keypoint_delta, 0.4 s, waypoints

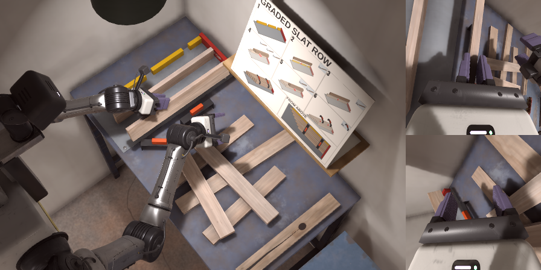R 5 1646 794, 64 61 46, 10 53 -84, 73. L -180 1643 891, 75 60 28, 57 -39 -72, 16. Camera 1800, -3 91 42, 100 3 0

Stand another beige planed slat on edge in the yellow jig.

R522507490556540392483497380 L502512544465524544473499534
